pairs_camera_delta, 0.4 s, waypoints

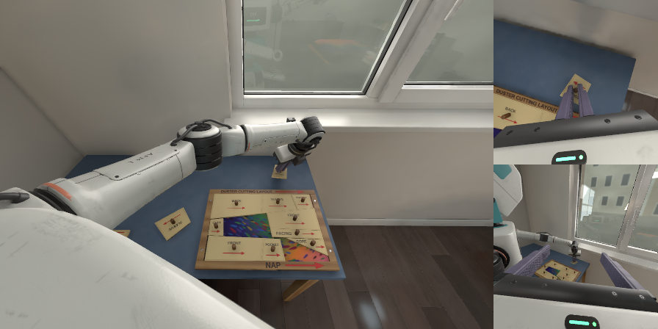R 435 108 -16, -47 -53 70, 88 -27 38, 128. L 139 16 707, -14 43 89, 91 -30 29, 11. Base. Head 26 46. Camera 587, 0 -70 -72

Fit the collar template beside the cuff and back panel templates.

R: position x=+0 y=+0 z=+0 | L: position x=-14 y=+0 z=-24 rotation rx=-0.2 ry=+10.3 rz=+11.2 grip=-11 | base forward=+0 left=+0 turn_left=+0.0 | head pan=-0.2 tilt=-0.1
